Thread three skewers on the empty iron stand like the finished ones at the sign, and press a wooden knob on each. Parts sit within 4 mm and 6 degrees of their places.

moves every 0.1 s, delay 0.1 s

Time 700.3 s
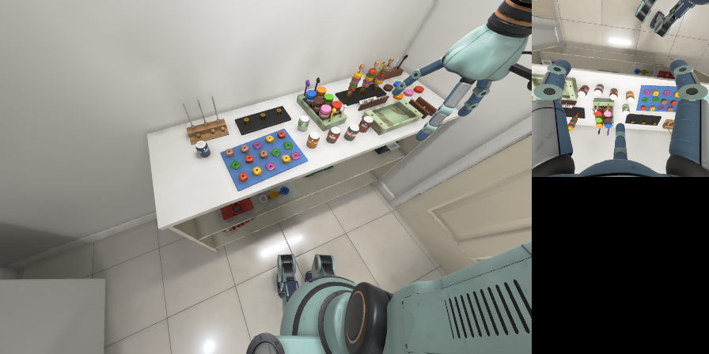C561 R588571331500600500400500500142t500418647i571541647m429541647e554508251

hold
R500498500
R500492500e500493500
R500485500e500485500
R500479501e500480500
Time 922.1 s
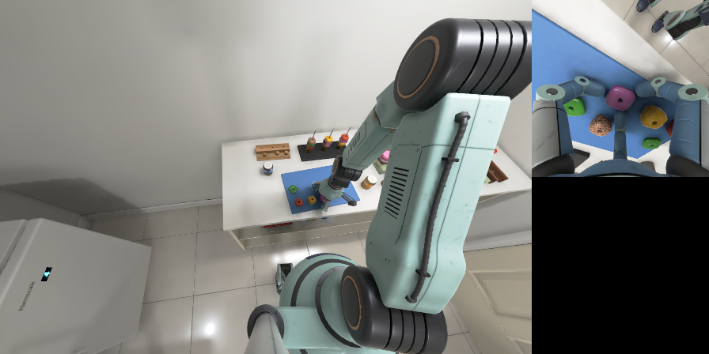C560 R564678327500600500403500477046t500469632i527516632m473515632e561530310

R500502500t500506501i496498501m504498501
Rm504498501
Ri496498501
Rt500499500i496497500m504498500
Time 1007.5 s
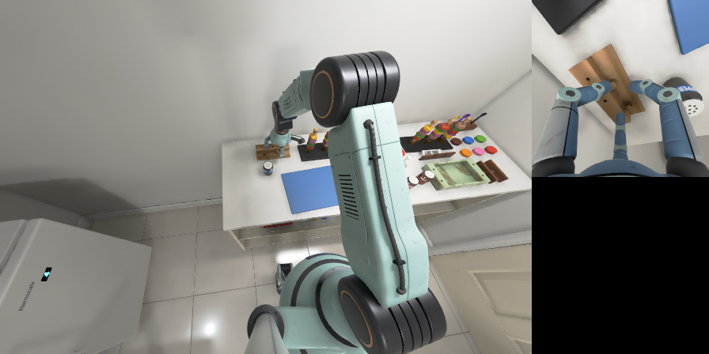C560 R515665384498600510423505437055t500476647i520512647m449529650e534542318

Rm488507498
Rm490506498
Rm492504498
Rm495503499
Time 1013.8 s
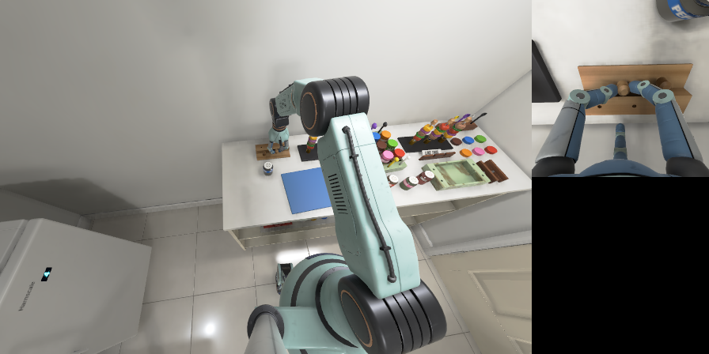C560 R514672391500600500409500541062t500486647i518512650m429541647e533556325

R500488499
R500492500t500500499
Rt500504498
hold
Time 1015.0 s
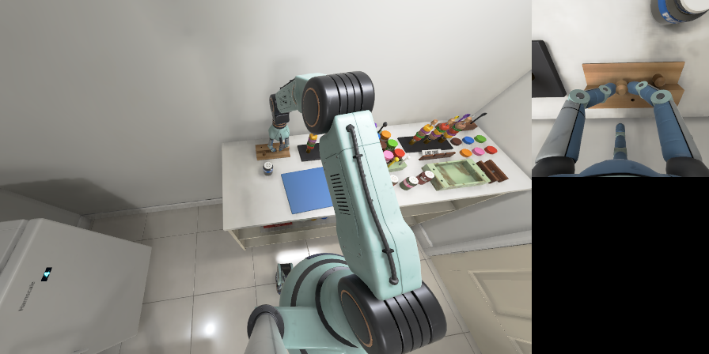C560 R514669391500600500409500541061t500485648i516511649m429541647e533553324

hold
hold
R500494500
R501486500
R507479501
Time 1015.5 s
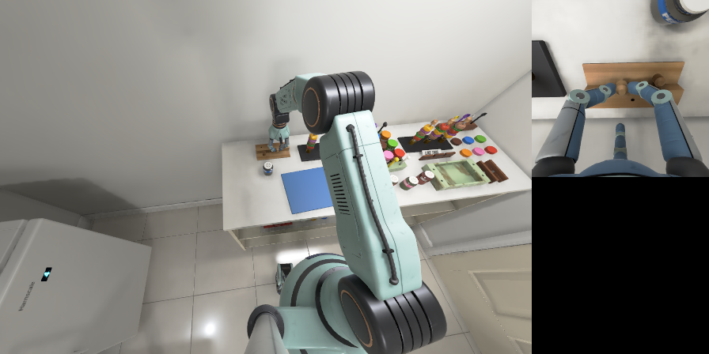C560 R514668391500600500409500541061t500485648i516511649m429541647e533553323

R514474502
R522468502500499500500
R528463502
R532461503
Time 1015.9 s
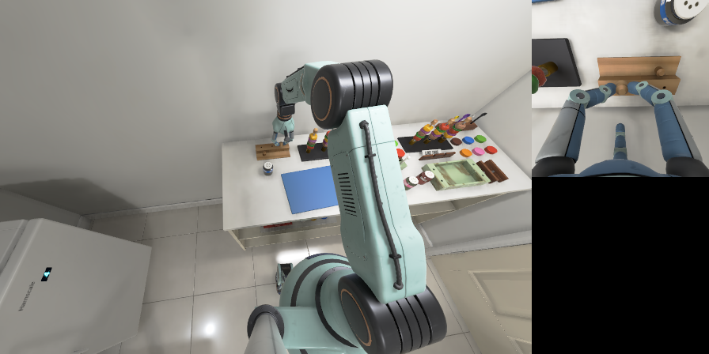C560 R520657391500600500408500540061t500485648i516511649m429541647e537546320

R533461504
R534462504
R535463503
R537465503500499500500
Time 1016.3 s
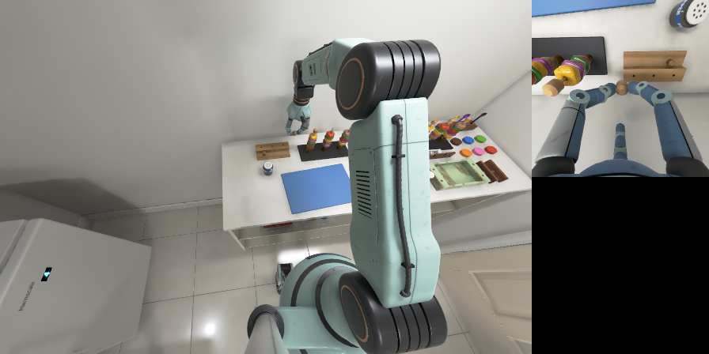C560 R534640393500600500408500540061t500485648i516511649m429541647e544537316

R539470504
R544482505
R547494505
R546502505
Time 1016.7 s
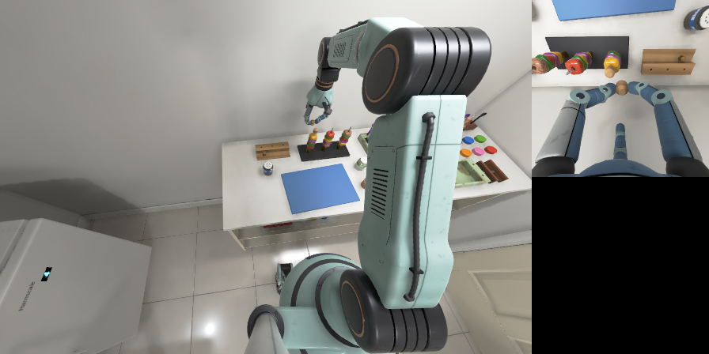C560 R551627395499600501408499539061t500485648i516511649m429541647e553533313

R542505504499499499500
R534507503
R525506503
R516503502
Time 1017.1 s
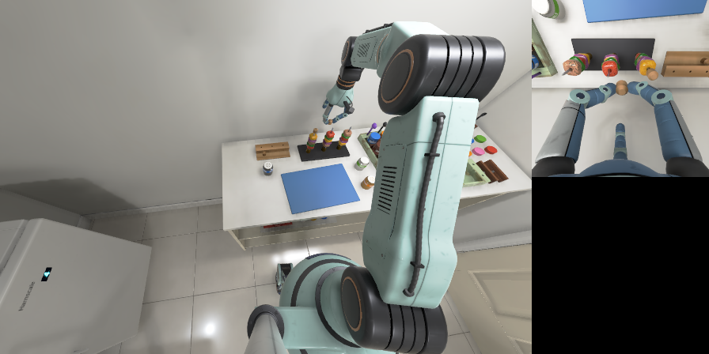C560 R569629396500600499408500538061t500485648i516511649m429541647e560536315

R509502501
R503501500501500500500
hold
hold
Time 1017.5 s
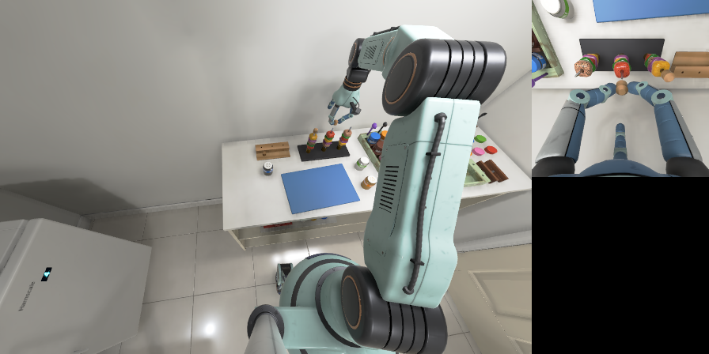C560 R574630397500600500408500538061t500485648i516511649m429541647e563537316

R500500501
hold
hold
hold
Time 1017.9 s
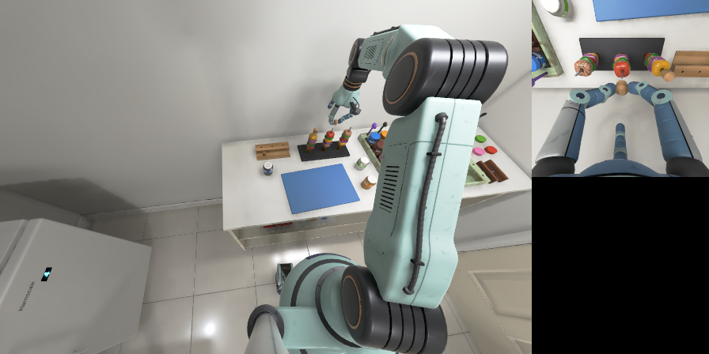C560 R574630397500600500408500538061t500485648i516511649m429541647e563537316

R500501499
R500503499
R500504500
R500505500
R499505500
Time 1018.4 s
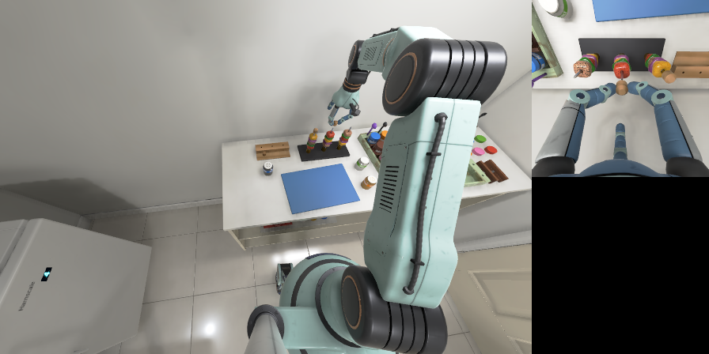C560 R574631397500600500408500538061t500485648i516511649m429541647e563537316

R499504500
R500504500
R500505500
R500505500
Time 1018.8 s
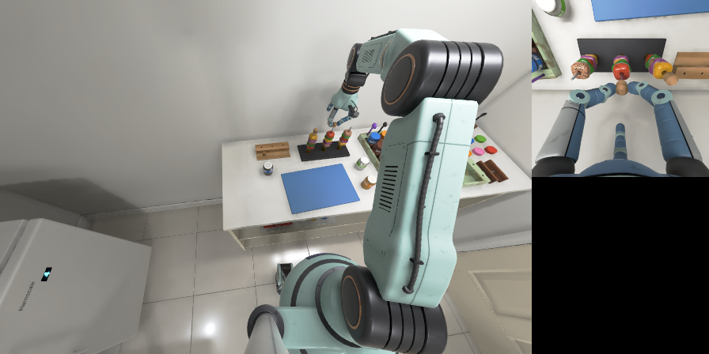C560 R574633397500600500408500538061t500485648i516511649m429541647e563538316

R500504500
R500504500
R500504499
R500503499
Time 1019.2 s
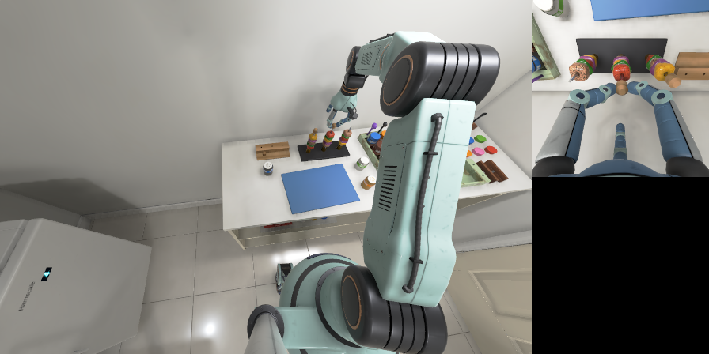C560 R574635397500600500408500538061t500485648i516511649m429541647e563539317

R500502500
R500502500
R500503499
R500503497
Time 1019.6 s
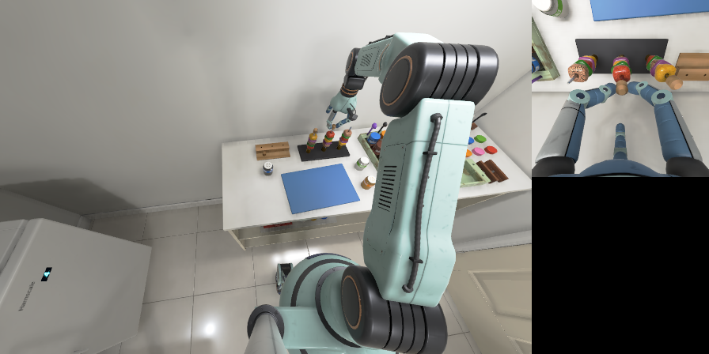C560 R574636396500600500408500538061t500485648i516511649m429541647e563539317

R500503497
R500502497
R500501496
R500500496
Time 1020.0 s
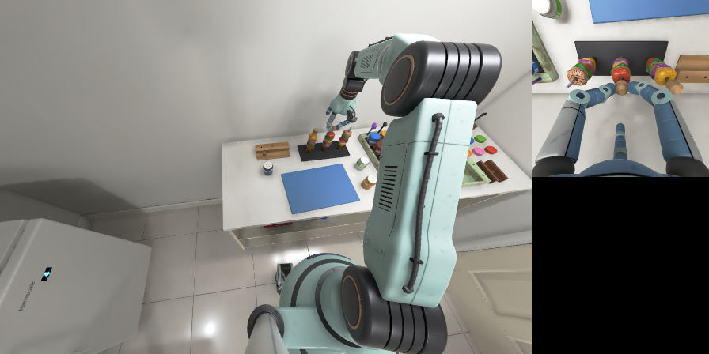C560 R574637395500600500408500538061t500485648i516511649m429541647e563538317

R500500497
R500500498
hold
R500500501
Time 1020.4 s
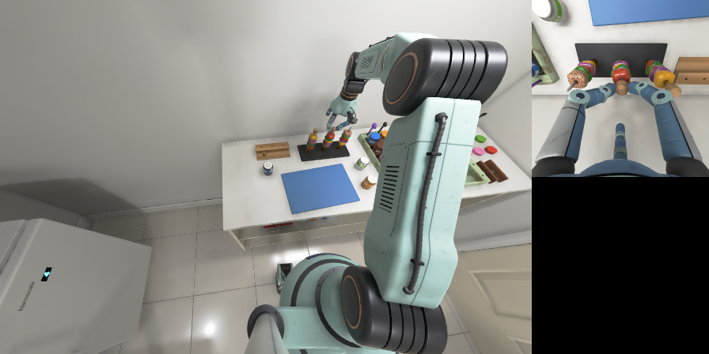C560 R574638394500600500408500538061t500485648i516511649m429541647e563537316

R500500503
R500500504
R500500504
hold
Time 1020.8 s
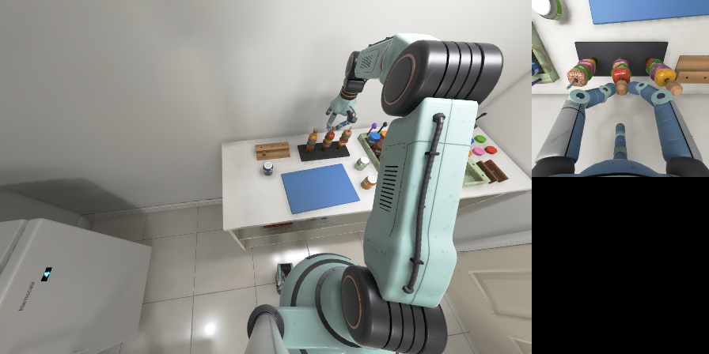C560 R574637395500600500408500538061t500485648i516511649m429541647e563538316

R500500501
hold
hold
Rt500502499i498497499
Rt500501500i499499500
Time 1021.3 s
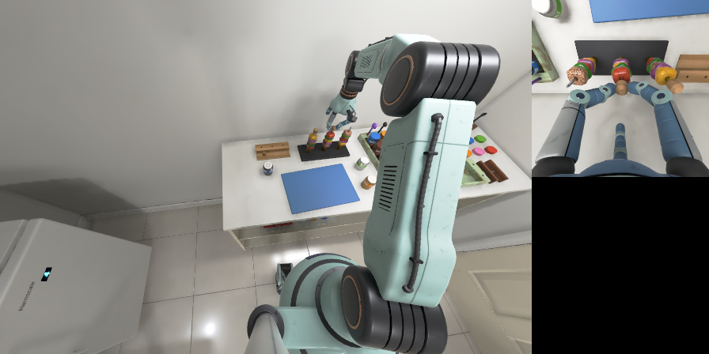C560 R574637396500600500408500538062t500485648i516511649m429541647e563539317

Rt500499500i501501500
Rt500496500i503502500
Rt500495500i504502499
Rt500484499i513506498
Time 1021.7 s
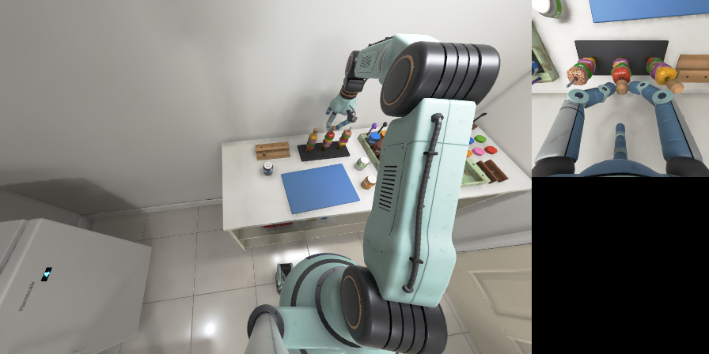C560 R574637396500600500408500538065t500483648i518512649m429541647e563539317

Rt500481499i514507498
Rt500485499i511505498m502499500
Rt500493499i505502499m505497500
Rm507496500
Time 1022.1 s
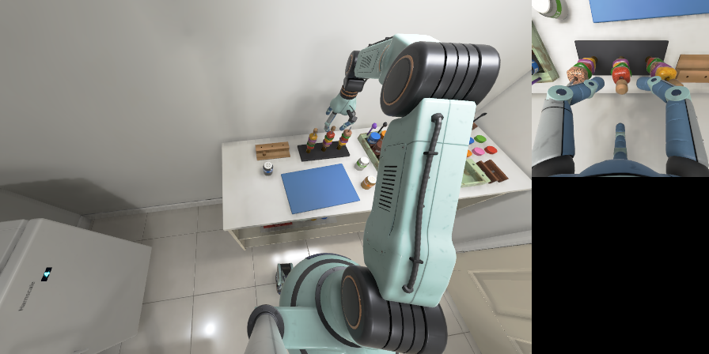C560 R574637396500600500408500538085t500464647i531518647m430540647e563539317

Rm507496500
Rt500501500m507496500
Rm508496499
Rm508495499
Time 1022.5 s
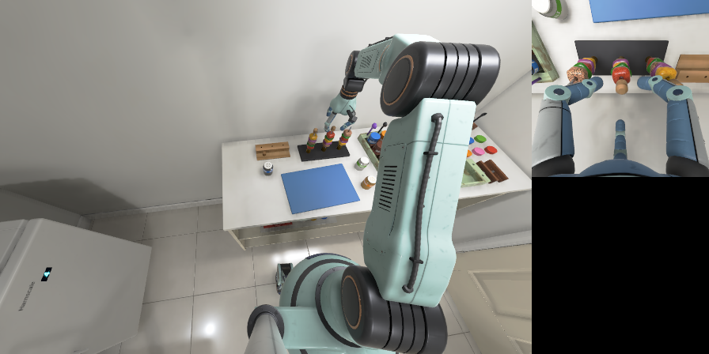C560 R574637396500600500408500538079t500464646i531518647m439535647e563539317

Rm508495500
Rm508495500
Rm508495500
Rm509495500
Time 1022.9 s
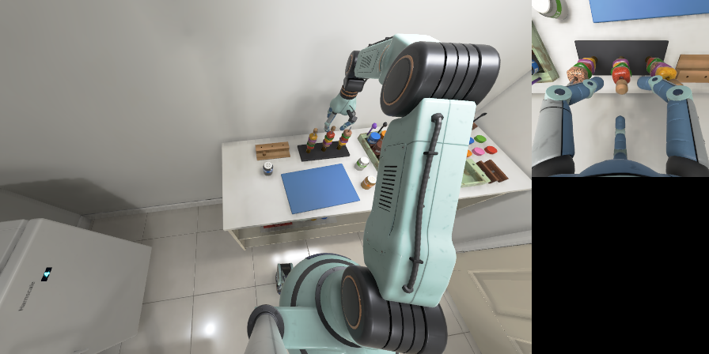C560 R574637396500600500408500538071t500464647i531518647m449529647e563539317

Rm509495500
Rm509495500
Rm509495500
Rm509495500
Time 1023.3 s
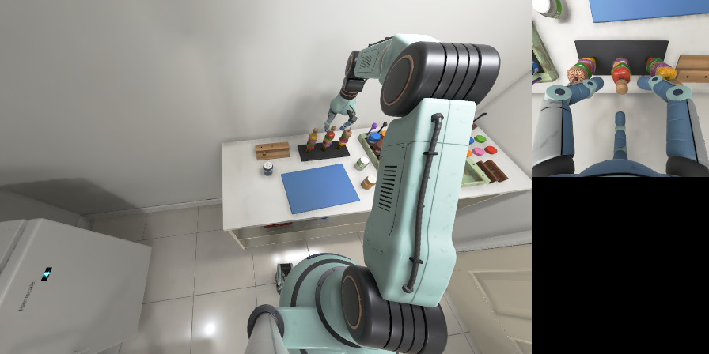C560 R574637396500600500408500538063t500464647i531518647m460523647e563539317

Rm508496500
hold
hold
hold
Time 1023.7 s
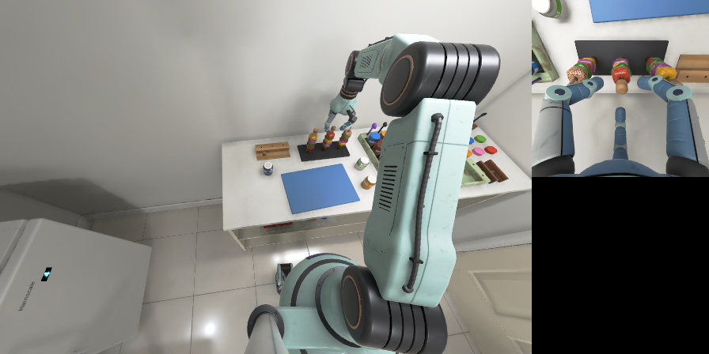C560 R574637396500600500408500538056t500464647i531518647m468519647e563539317

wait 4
R500502497
R500504495
R500506494499500500500
R499508495
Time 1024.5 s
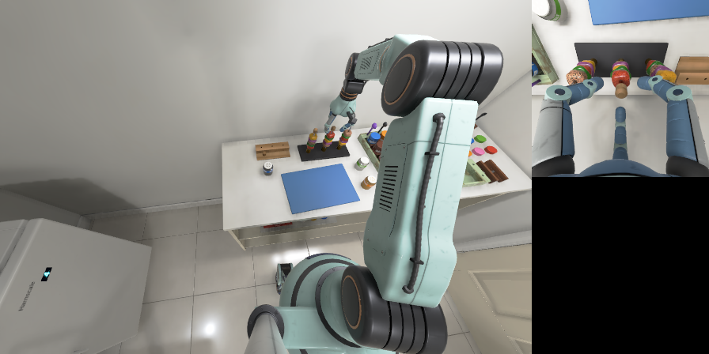C560 R574639394500600500408500538056t500464647i531518647m469518647e563538316

R499511497
R500514499
R500519500
R500524501
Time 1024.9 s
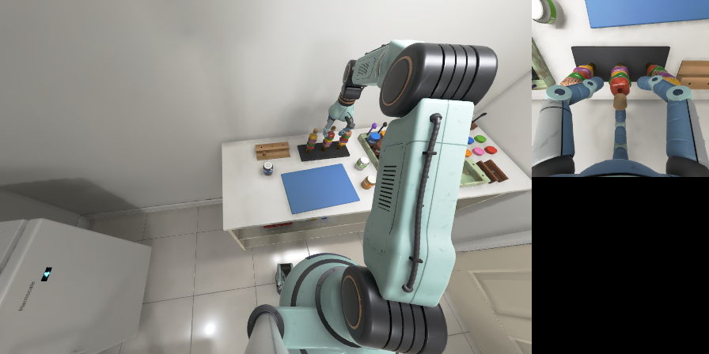C560 R574644393500600499408500538056t500464647i531518647m469518647e563539317

R500526501
R500526500
R500524500
R500520500
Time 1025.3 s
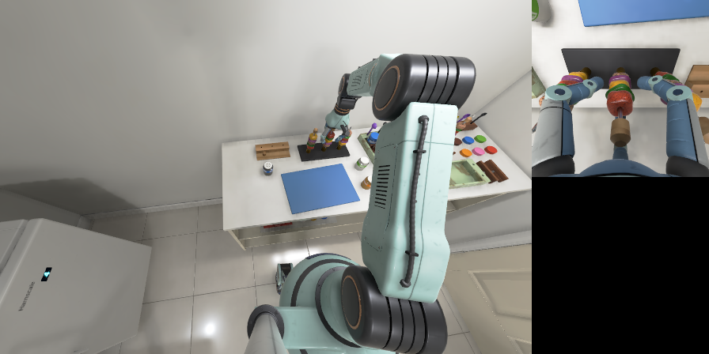C560 R574655393500600499408500538056t500464647i531518647m469518647e563544320

R500514500
R500510500
R500508500
R500509500
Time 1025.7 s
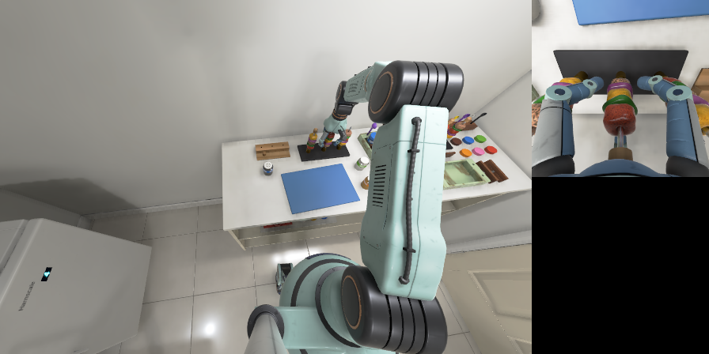C560 R574660393500600500408500538056t500464647i531518647m469518647e564548323

R500512499
R500514499
R500516499
R500517499
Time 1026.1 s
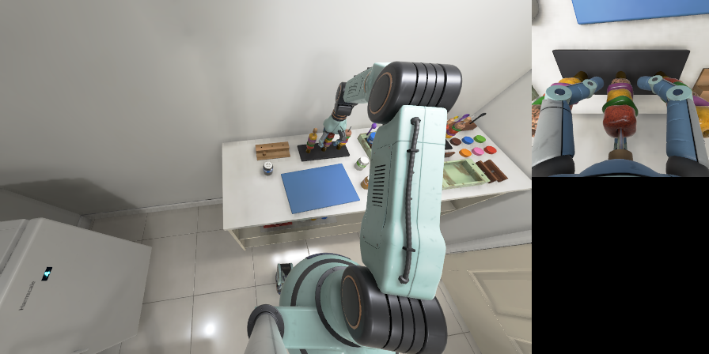C560 R574661394500600501408500538056t500464647i531518647m469518647e564548324

R500517499
R500516499
R500512499
R500507499
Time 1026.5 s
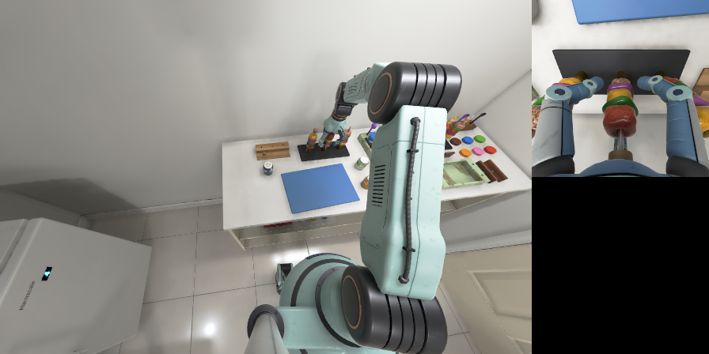C560 R574661394500600501408500538056t500464647i531518647m469518647e564548324

R500501499
R500494500
R500485500
R500476500
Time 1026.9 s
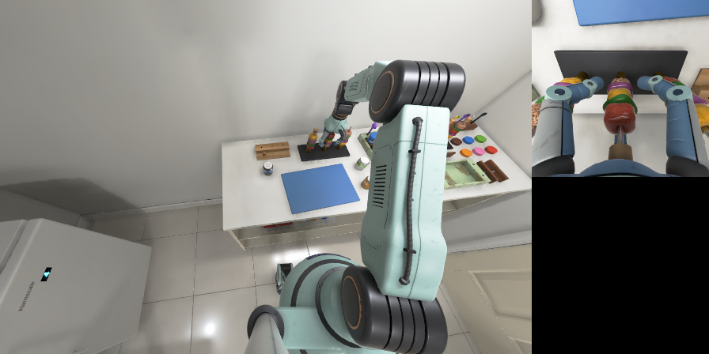C560 R574659393500600499408500538056t500464647i531518647m469518647e564547322

R500468499
R500463500
R500463500
R500466500
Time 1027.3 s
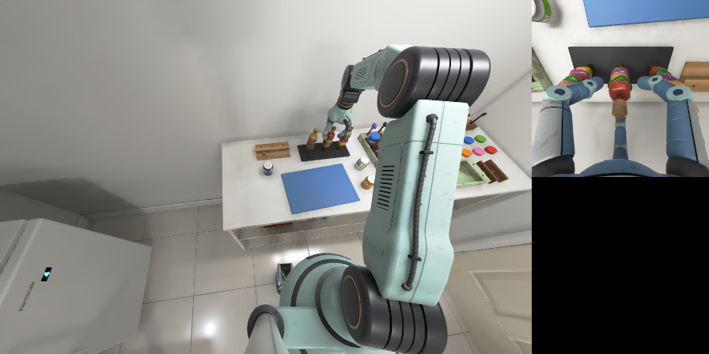C560 R574645393500600500408500538056t500464647i531518647m469518647e563541318

R500472500
R500480500
R500489500
R500495500
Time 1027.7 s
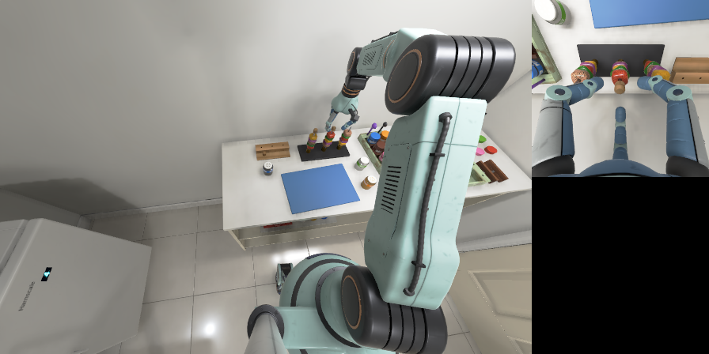C560 R574634393500600500408500538056t500464647i531518647m469518647e563536315

hold
hold
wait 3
Rt500511500i488493500m480511500
Rm478513501
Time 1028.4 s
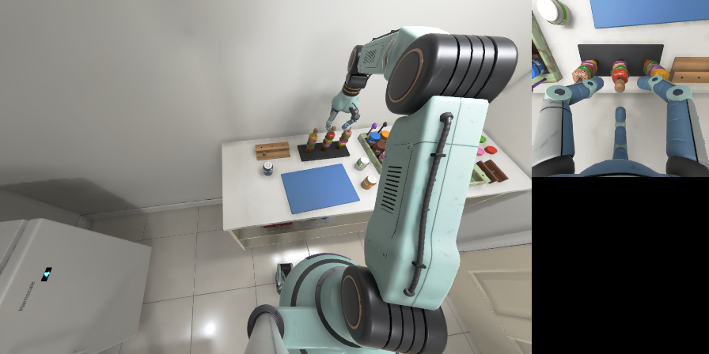C560 R574633393500600500408500538056t500465647i531518647m468519647e563535314

Rm480511501
Rm487507500
Rm490506500
Rm491505500
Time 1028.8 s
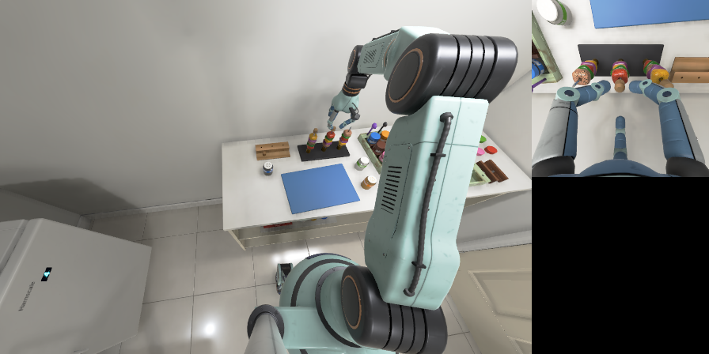C560 R574633393500600500408500538058t500475647i520511647m445532648e563535314

Rm492505500
Rm492505499
Rm492505499
Rm494503499
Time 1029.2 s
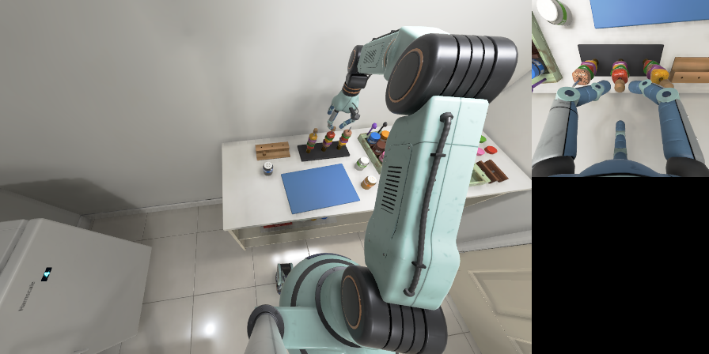C560 R574633393500600500408500538066t500475647i519511647m434538648e563535314

Rm496502499
hold
R499499500
R493494499
R486488499
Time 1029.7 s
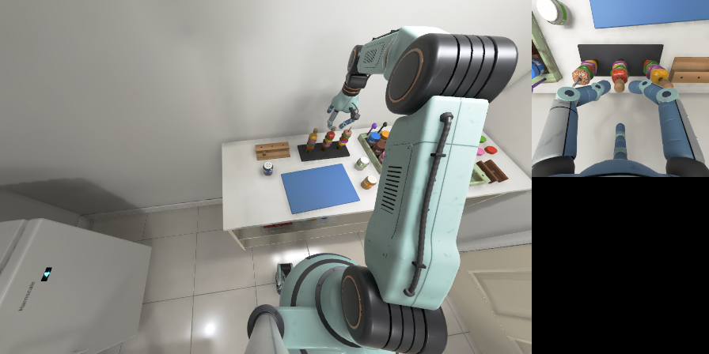C560 R573633393500600499408500538070t500475647i519511647m429541647e563535314

R474487498
R463490497
R452495497
R447500497
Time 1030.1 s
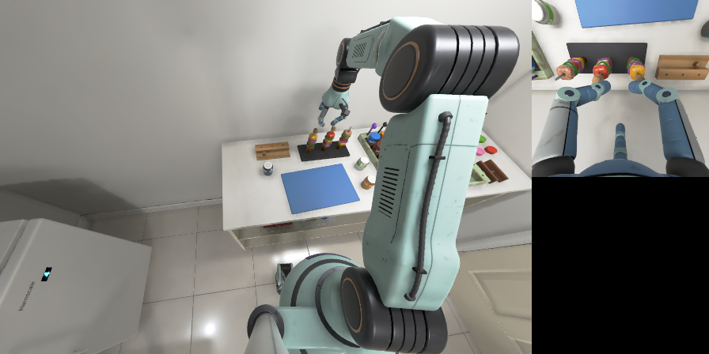C560 R560628392500600500408500538070t500475647i519511647m429541647e557532312

R446509497
R448516497
R451525497
R453530497
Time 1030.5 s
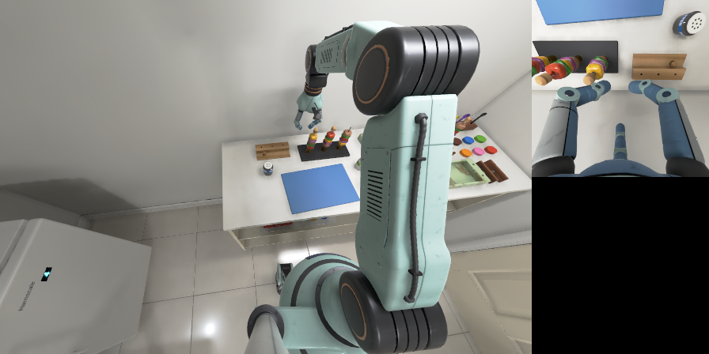C560 R538632391500600499408501538070t500475647i519511647m429541647e547532312

R454533497
R455534497501499501500
R456535498
R457534498
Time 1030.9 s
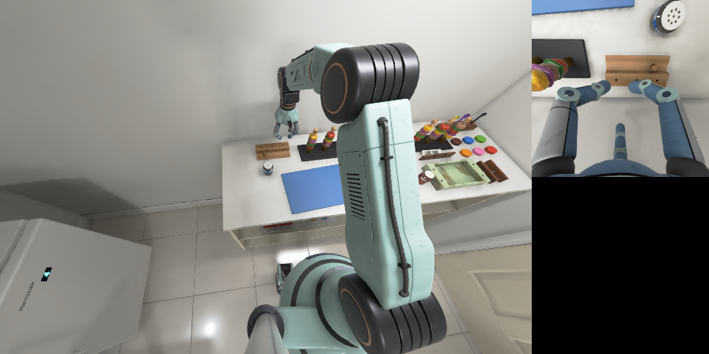C560 R518647390500600500407500537070t500475647i519511647m429541647e537539316

R460532498
R465531497
R474526498
R482521499
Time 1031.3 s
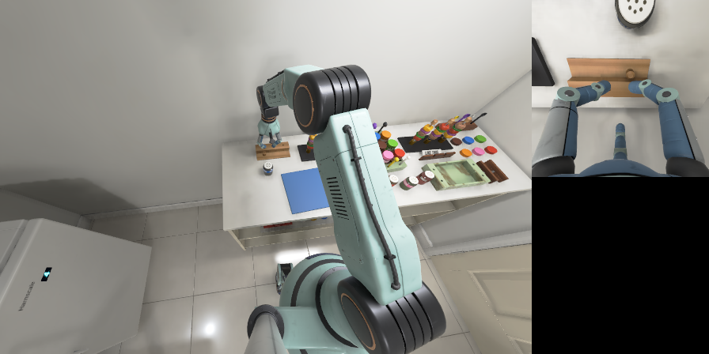C560 R502661388500600500407500537070t500475647i519511647m429541647e528549320

R491515500
R498510500
R500504500
hold
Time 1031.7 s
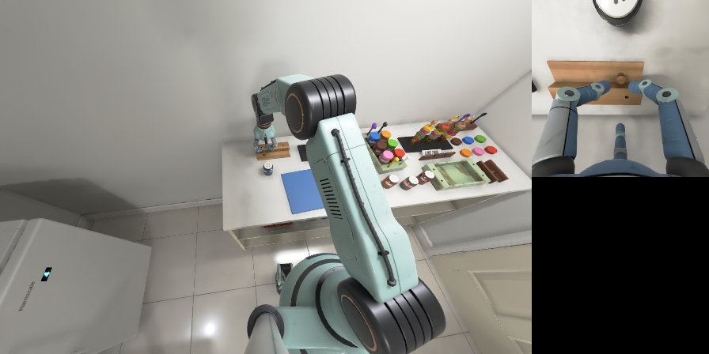C560 R498666388500600500407500537070t500475647i519511647m429541647e525554322

hold
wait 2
R499504501
R498510501
R498516501
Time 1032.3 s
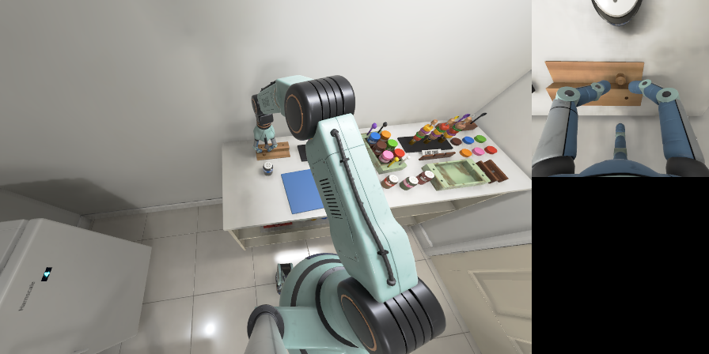C560 R498668389500600500407500537070t500475647i519511647m429541647e525554322

R499519501
R500516500
R500508500
R500503500
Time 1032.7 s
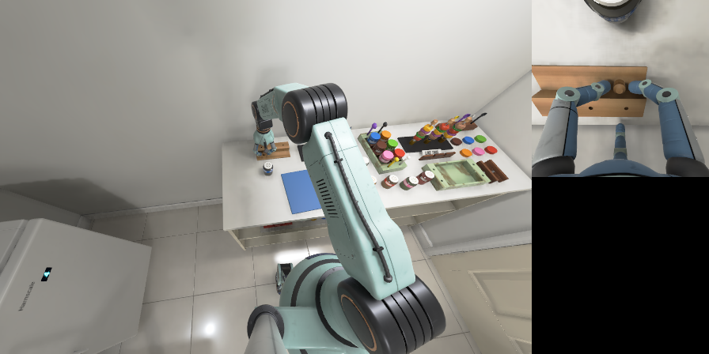C560 R498674389500600500407500537070t500475647i519511647m429541647e524559324

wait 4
Rt500503500i498499500
hold
hold
Rt500503500i498499500
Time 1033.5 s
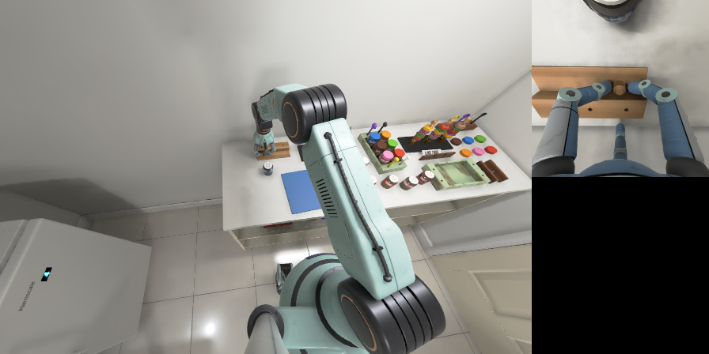C560 R498675389500600500407500537068t500477647i518511647m429541647e524560324

Rt500503500
Rt500503500i498499500
Rt500503500i498499500
Rt500503500
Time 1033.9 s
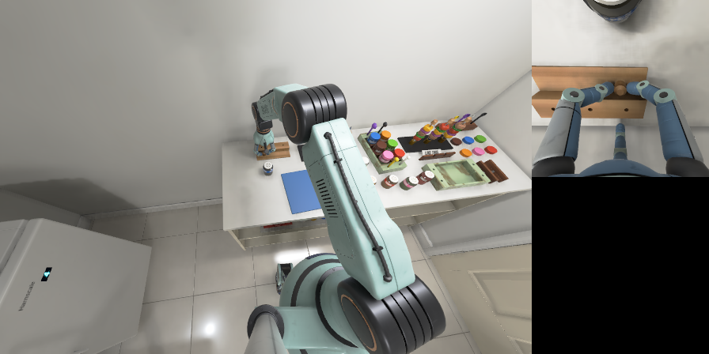C560 R498675389500600500407500537064t500481647i516510647m429541647e524560324

Rt500503500i498499500
Rt500503500i498498500
Rt500503500
Rt500503500
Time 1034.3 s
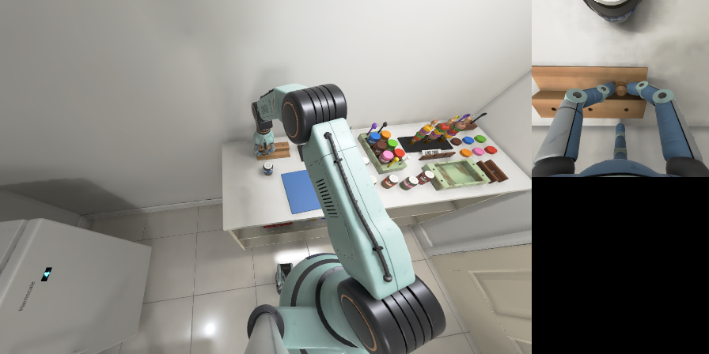C560 R498675389500600500407500537062t500483647i516510648m429541647e524560324

Rt500503500
Rt500503500
Rt500503500
R500499499
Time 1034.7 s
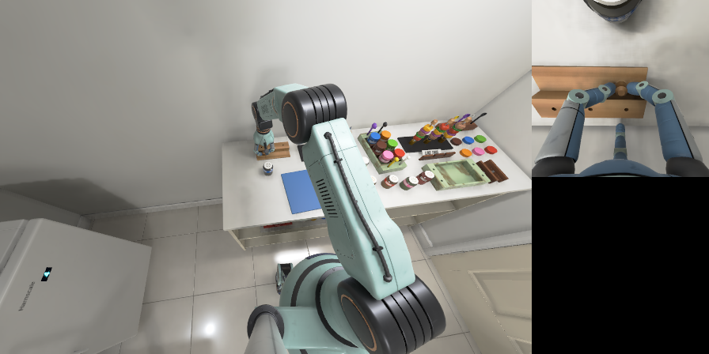C560 R498675389500600500407500537062t500484648i516510648m429541647e524560324

R500496499
R500493498
R501490498
R501488499
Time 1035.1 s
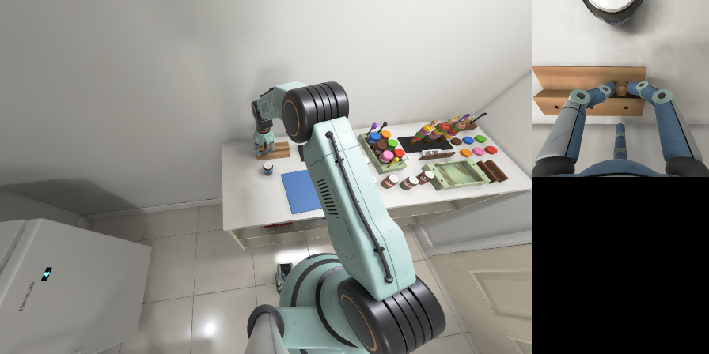C560 R498673388500600500407500537062t500484649i516510648m429541647e524558323

R500488500
R500492500
hold
hold
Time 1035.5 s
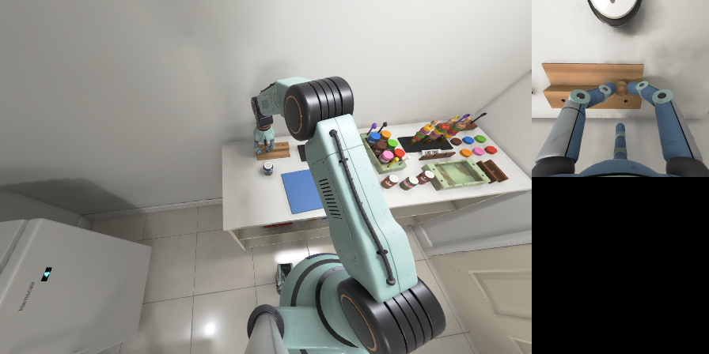C560 R498668388500600500407500537062t500484649i516510648m429541647e524555322

hold
R500494500
R502486500
R510479501
R521476502499501499500
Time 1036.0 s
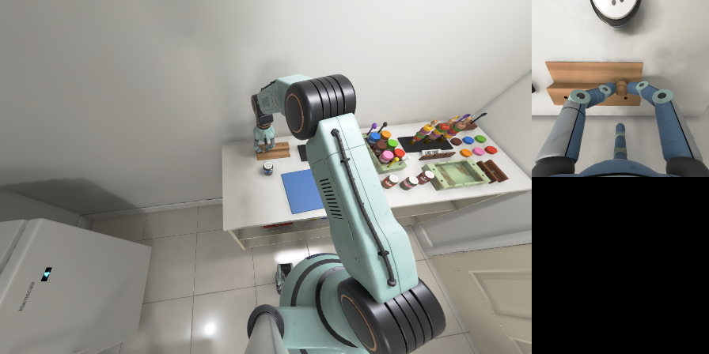C560 R498666388500600500407500537062t500484649i516510648m429541647e525553321

R532471504
R539467505
R543466505
R544467505
